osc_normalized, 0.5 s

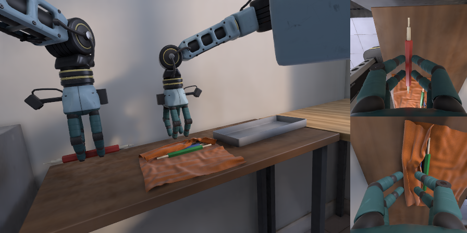R 497 29 58, 1 0 -100, -99 15 -1, 22, tips 19 -19 131, 19 19 131, -19 19 131, -19 -19 131. L 418 287 91, 0 0 -100, 99 -15 0, 10, tips 19 13 131, 19 -13 131, -19 -13 131, -19 13 131. Base. Camera -17 326 216, 85 -49 -18, -51 -85 -11

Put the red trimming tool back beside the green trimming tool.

[-0.087, -0.032, 0.085, 0.000, 0.000, 0.000, 0.47, 0.000, 0.000, 0.000, 0.000, 0.000, 0.000, 0.000, 0.000, 0.000, 0.000, -0.007, 0.001, -0.002, -0.001, 0.001, 0.000, 0.000, 0.000, 1.00, 0.000, 0.000, 0.000, 0.000, 0.000, 0.000, 0.000, 0.000, 0.000, 0.000, 0.000, 0.000, 0.000, 0.000, 0.000]
